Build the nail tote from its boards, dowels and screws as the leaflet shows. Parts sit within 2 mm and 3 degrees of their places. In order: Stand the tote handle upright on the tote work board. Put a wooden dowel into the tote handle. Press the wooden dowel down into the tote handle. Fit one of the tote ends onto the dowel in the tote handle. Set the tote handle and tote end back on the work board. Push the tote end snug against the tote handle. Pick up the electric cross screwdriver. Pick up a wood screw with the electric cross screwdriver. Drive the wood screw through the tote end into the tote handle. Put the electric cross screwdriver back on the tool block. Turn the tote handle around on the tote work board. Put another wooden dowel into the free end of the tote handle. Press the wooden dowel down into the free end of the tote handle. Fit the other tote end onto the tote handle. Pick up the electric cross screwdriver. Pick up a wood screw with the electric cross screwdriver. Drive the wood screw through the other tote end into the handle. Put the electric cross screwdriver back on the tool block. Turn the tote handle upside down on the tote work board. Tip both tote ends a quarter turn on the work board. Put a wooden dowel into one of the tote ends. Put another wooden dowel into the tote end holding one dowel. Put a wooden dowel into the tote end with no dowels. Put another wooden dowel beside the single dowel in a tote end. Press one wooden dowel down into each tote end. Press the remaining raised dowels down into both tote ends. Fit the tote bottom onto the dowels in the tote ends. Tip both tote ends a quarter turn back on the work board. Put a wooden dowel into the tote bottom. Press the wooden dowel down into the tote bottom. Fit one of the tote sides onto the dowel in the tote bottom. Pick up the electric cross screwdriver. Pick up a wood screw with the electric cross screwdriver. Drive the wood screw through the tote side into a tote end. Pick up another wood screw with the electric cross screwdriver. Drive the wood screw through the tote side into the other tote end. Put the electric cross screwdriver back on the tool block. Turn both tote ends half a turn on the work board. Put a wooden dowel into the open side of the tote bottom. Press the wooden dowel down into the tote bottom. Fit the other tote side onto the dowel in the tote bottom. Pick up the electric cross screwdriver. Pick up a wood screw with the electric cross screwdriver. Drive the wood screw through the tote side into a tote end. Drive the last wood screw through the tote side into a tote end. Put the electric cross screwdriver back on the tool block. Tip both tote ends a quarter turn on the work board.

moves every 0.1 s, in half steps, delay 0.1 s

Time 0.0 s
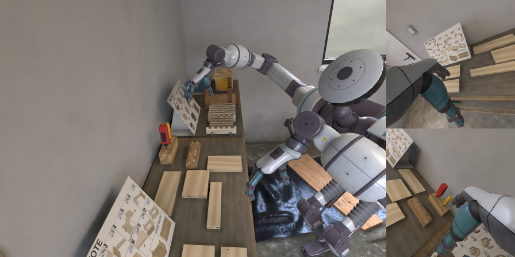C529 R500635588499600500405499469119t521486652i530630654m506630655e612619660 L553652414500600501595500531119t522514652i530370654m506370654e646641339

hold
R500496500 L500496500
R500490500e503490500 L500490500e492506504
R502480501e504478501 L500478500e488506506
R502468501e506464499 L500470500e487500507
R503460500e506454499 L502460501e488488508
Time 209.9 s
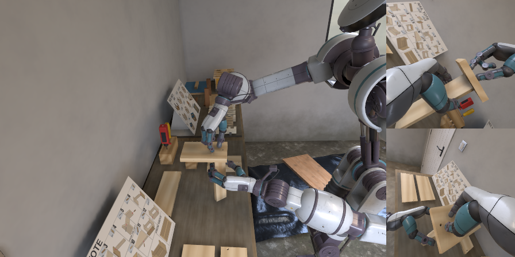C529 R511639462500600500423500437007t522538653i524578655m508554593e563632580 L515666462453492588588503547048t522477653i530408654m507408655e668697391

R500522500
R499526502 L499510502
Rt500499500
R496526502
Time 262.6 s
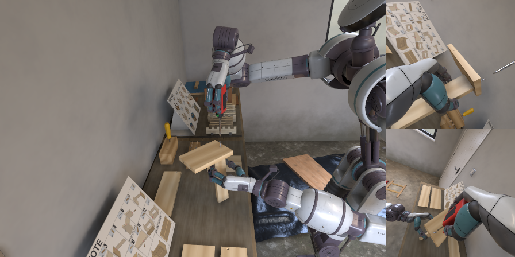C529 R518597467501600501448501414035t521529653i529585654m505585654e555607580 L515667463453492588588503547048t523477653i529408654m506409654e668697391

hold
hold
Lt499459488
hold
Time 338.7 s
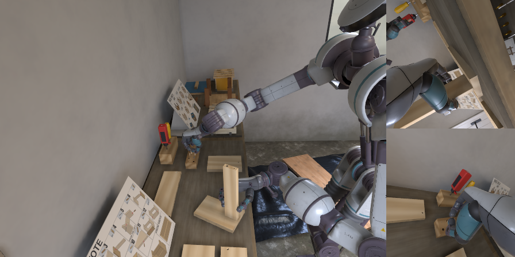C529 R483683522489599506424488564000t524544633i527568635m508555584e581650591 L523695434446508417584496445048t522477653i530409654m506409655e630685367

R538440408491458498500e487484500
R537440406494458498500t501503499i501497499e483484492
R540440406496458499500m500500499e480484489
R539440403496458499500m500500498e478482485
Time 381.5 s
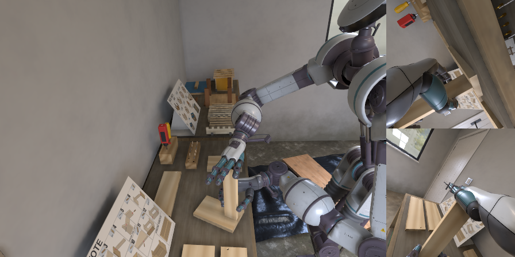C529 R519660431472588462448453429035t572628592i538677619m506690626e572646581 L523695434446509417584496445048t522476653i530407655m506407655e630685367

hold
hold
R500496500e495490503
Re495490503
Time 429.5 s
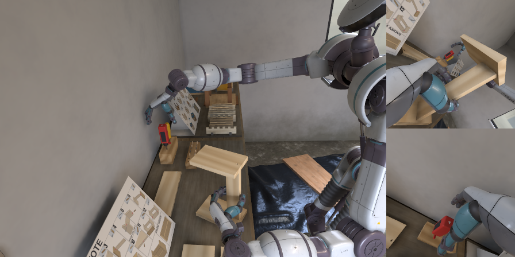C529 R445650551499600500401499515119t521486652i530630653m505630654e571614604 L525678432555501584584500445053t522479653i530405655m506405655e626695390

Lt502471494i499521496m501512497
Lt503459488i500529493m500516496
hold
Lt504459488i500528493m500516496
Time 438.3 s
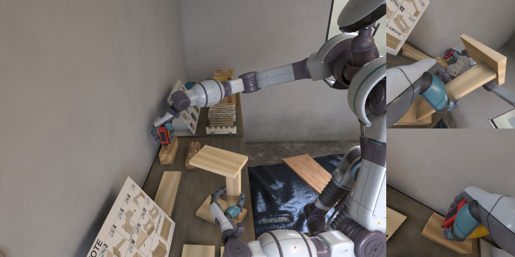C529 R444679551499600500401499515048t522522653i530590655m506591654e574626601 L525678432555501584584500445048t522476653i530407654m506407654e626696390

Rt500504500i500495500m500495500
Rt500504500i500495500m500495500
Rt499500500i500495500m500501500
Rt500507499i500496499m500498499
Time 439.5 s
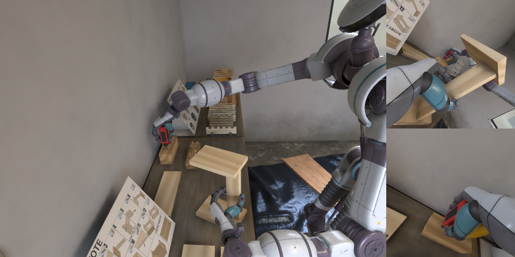C529 R444679551499600500401500515036t522528653i531583654m507586654e574626601 L525678432555501584584500445048t522476653i530407654m506407654e626696390

R500494500
R500484500
R500464500
R500438500
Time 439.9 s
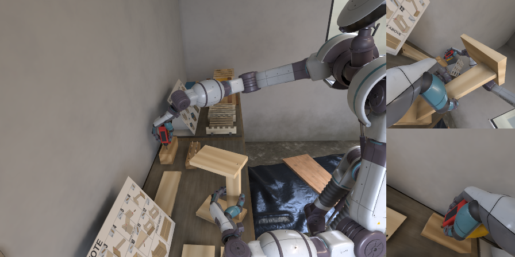C529 R444678552500600500401500515036t522528653i531583655m507586654e574626602 L525678432555501584584500445048t522476653i530408654m506407654e627696390

R500420503e492462509
R504414508e494456513
R506430515
R509462520
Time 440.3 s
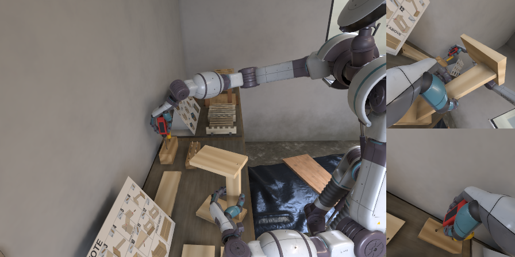C529 R445662553499600500401499515036t522528653i531583655m507586654e573620604 L525678432555501584584500445048t522476653i530407654m505407654e627695390

R509486518
hold
Rt505541485i498473490m500484495
R500498500501500498500
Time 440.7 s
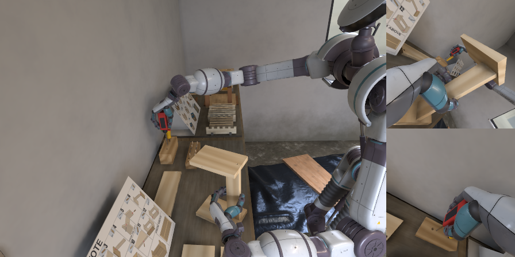C529 R446659555499600500401499514036t522528653i531583655m507586654e574618606 L525678432555501584584500445048t522476653i530407654m506407654e626695390

hold
hold
hold
hold
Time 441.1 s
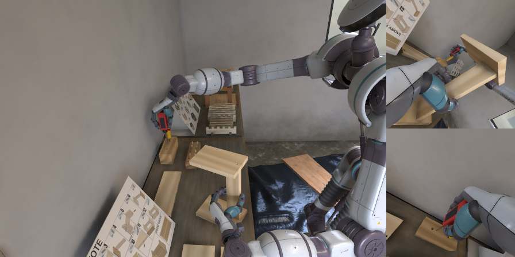C529 R446659555500600500401500514035t523528653i529584654m506585654e574617606 L525678432555501584584500445048t522476653i530407654m506407654e626695390

hold
hold
hold
hold
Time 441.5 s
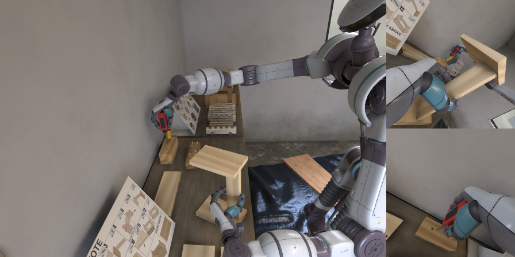C529 R446659555500600500401500515035t523528653i529584654m506585654e574617606 L525678432555501584584500445048t522476653i530407654m506407654e626695390

hold
hold
hold
hold
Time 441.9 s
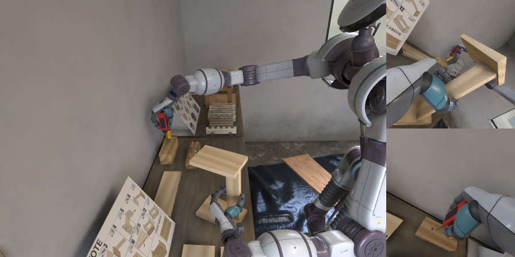C529 R446659555500600500401500515035t523528653i529584654m506585654e574617606 L525678432555501584584500445048t522476653i530407654m506407654e626695390

hold
hold
hold
hold
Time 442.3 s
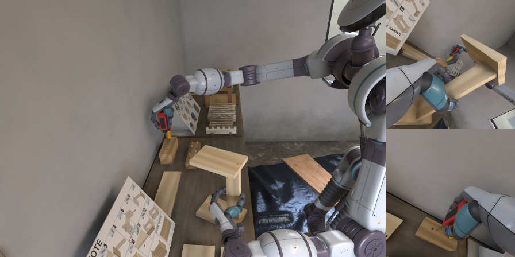C529 R446660555500600500401500515035t523528653i529584654m506585654e574617606 L525678432555501584584500445048t522476653i530407654m506407654e626695390

hold
R504490498500498500500
R511480493
R528470484500492500500
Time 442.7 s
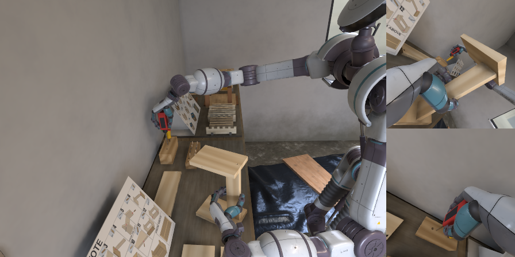C529 R446659555500600500401500514035t523528653i529584654m506585654e574617606 L525678432555501584584500445048t522476653i530408654m506407654e626695390

R550472473500488500500
R571482462500482500500t503541486m500485495
R586496454500478500500e539506541
R594506447500476500500e541508541
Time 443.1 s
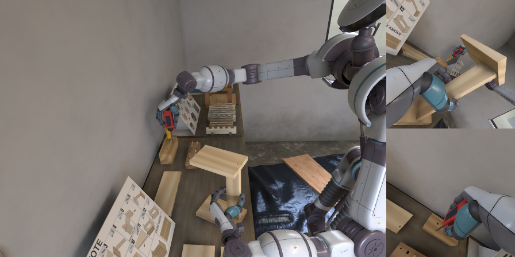C529 R457655549499600500400499505035t523528653i529584654m506585654e578617611 L525678432555501584584500445048t522476653i530407654m506407654e627695390

R597510447500476500500e541510538
R594514447498478499500e539512531
R587518452500480497500e534512525
R567524461500484497500e526512518
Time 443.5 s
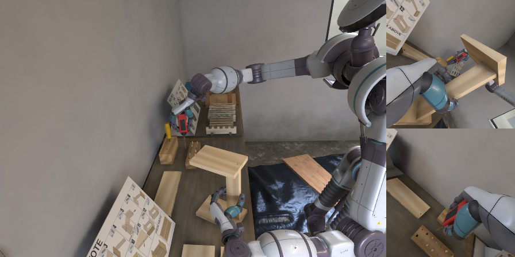C529 R475657539498600500401498489035t523528653i529584654m505585655e586619618 L525678432555501584584500445048t522476653i530407654m506407654e626695390

R546530475498488499500e520512511
R523528488498494499500
R507518495
R501510498
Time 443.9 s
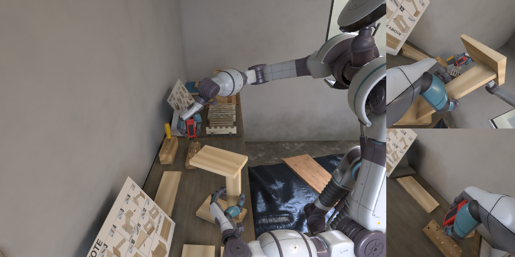C529 R483663534498600500402498482035t523528653i529584654m505585655e591622621 L525678432555501584584500445048t522476653i530407654m506407654e626695390

hold
Rt502541486
hold
hold
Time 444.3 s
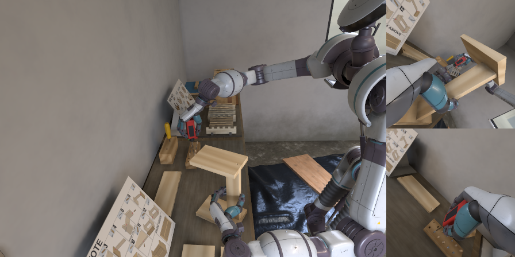C529 R484664534499600500402499482035t522528653i529584654m505585655e591623621 L525678432555501584584500445048t522476653i530407654m506407654e626695390

hold
hold
hold
R498504499
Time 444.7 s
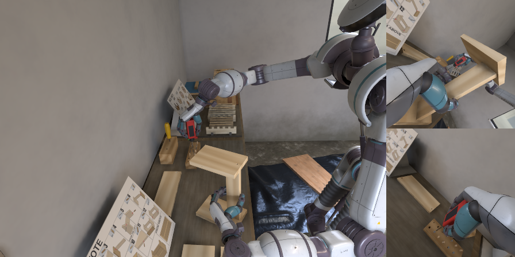C529 R484664534499600500402499482035t522528653i529584654m505585655e591623621 L525678432555501584584500445048t522476653i530407654m506407654e626695390

R498510499
R500516497
R501514498
R501512498
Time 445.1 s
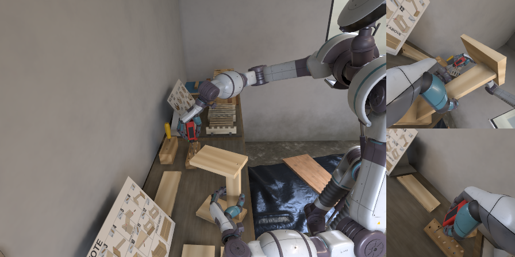C529 R483666534499600500402499482035t522528653i529584654m505585655e591623621 L525678432555501584584500445048t522476653i530407654m506407654e626695390

R500508500
hold
hold
hold
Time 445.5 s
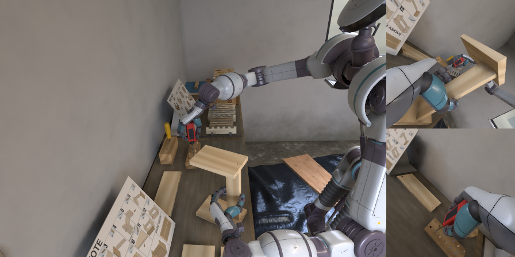C529 R483668534499600500402499482035t522528653i529584654m505585655e591624620 L525678432555501584584500445048t522476653i530407654m506407654e626695390

hold
R502500501t501541486
R500502500
R500504500
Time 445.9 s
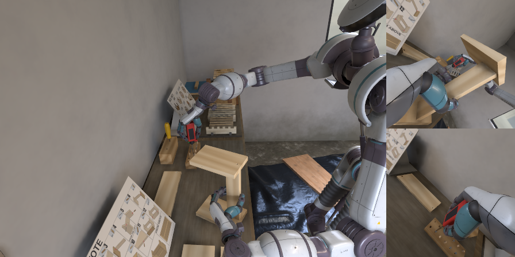C529 R483668534499600500402499482035t521528653i529583654m505585655e591624620 L525678432555501584584500445048t522476653i530407654m506407654e626695390

R500504500
hold
hold
R500504500
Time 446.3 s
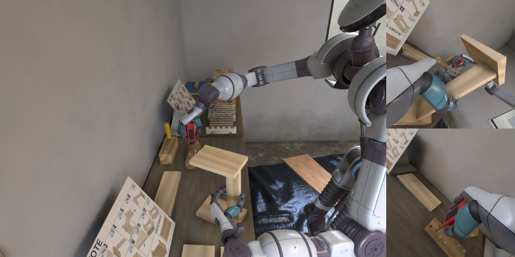C529 R483669534499600500402499482036t521528653i529583654m505585655e591625620 L525678432555501584584500445048t522476653i530407654m506407654e626695390

hold
R500502500 Lt503459487i498528492m502515496
hold
hold
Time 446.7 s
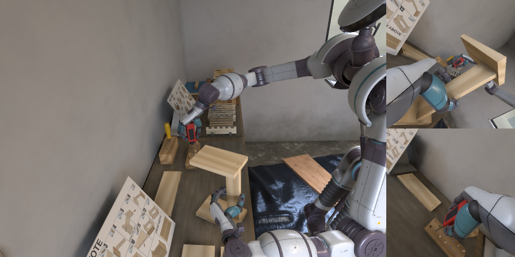C529 R483669534499600500402499482035t521528653i529583654m505585655e591625620 L525678432555501584584500445048t522476653i530407654m506407654e626695390

hold
hold
hold
hold
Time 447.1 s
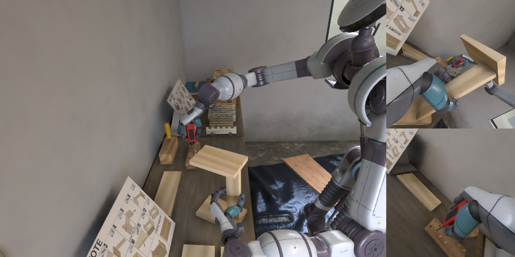C529 R483669534499600500402499482036t521528653i529583654m505585655e591625620 L525678432555501584584500445048t522476653i529407654m507407654e626695390

R500494500
R500488500
R500476500
R501466498
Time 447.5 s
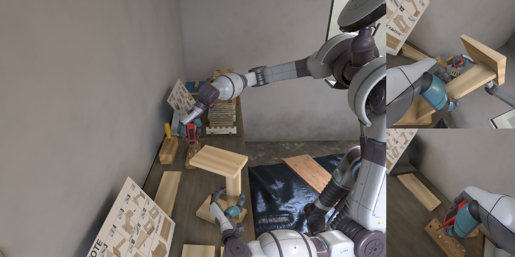C529 R483668534499600500402499482036t521528653i529583654m505585655e591625620 L525678432555501584584500445048t522476653i529407654m507407654e626695390

R501452498
R501442496500498500500
R504428488500496500500
R509420476500494500500
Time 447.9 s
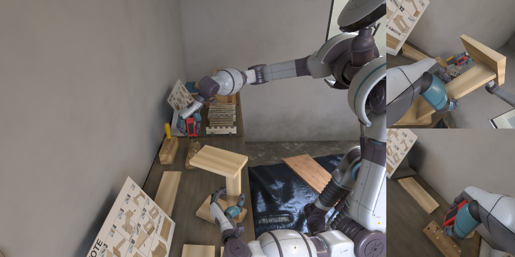C529 R483659534499600500402499482036t521528653i529583654m505585655e590622621 L525678432555501584584500445048t521476653i528407654m507407654e626695390

R518412458501490498500e472462490
R521406445500488500500e466458485
R525406438500486500500
R527406434500484500500 L500500500500498500500
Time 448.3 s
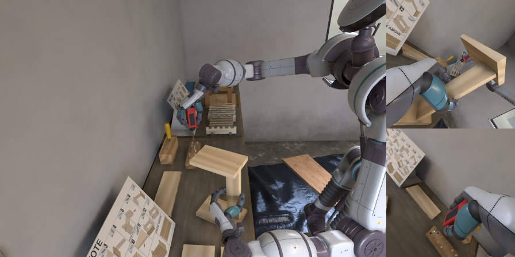C529 R487641525499600500403499475036t521528653i529583654m505585655e585615619 L525678432555501584584500445048t521476653i528407654m507407654e626695390

R527406434501484498500
R525404433501484498500
R525406433500484500500e457454468
R525406433500484500500t504541486m501484494e458452466
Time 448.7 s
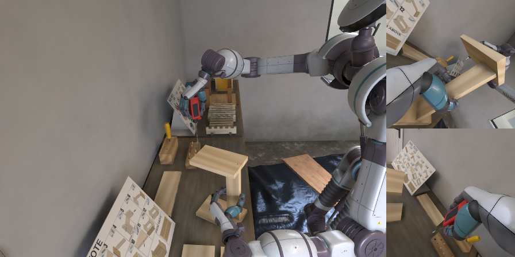C529 R492623512499600500407499464036t521528653i529583654m505585655e577608614 L525678432555501584584500445048t521476653i528407654m507407654e627695390

R526406436500484500500e459452462
R527404434500484497500e457452458
R526406436500484497500e458448456
R527408434500484500500
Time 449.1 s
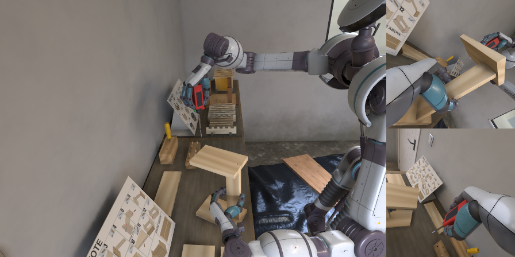C529 R498604499499600500411499454036t521528653i529583654m506585655e569598606 L525678432555501584584500445048t521476653i528407654m507407654e627695390

R527406434500484500500
R527410432500484500500
R529428426500484500500
R534448417500484500500
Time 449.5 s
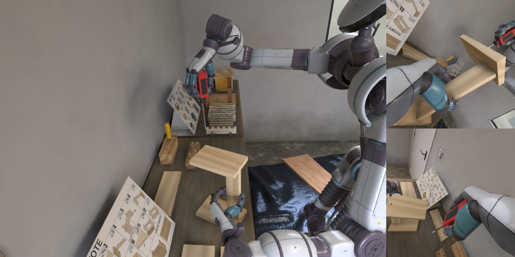C529 R503586485499600500417499445036t521528653i529583654m506585655e561588596 L525678432555501584584500445048t521476653i528407654m507407654e627696390

R538476408500484500500
R540494399500486500500e469486437
R541508395500484500500e470492432
R542510393500484500500e471494428
